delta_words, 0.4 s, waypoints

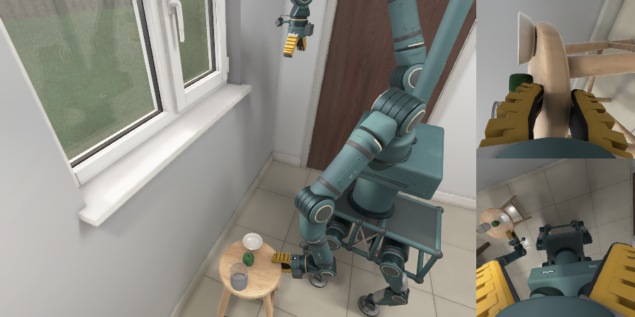R 220 252 1063, 0 100 0, 55 0 83, 87. L 154 961 616, -92 29 26, 28 96 -8, 28. Camera 1336, 0 58 82, 100 0 0

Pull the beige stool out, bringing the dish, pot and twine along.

R right 1 away 1 tipaway 0 L right 40 up 5 away 24 tipnear 1 cw 5 tipright 2 close 27
